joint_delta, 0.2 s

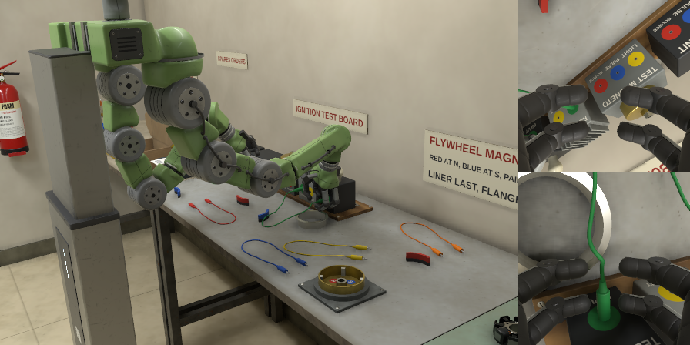R joints -10 25 25 54 159 123 63, 603 -10 48, 0 38 -93, 1 93 38, 24, tips 18 -20 130, 18 20 130, -18 20 130, -18 -20 130. L joints 3 -6 12 131 140 119 7, 517 223 151, 66 4 -75, 47 76 45, 26, tips 18 21 131, 18 -21 131, -18 -21 131, -18 20 131. Torso joints 666. Base. Camera -375 -1311 673, 48 82 -30, 85 -52 -5

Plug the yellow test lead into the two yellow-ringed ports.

R506491523509479539480500t500500500i500500500m500500500r500500500 Lt501499500i500500500m500500500r500499500 B500500500
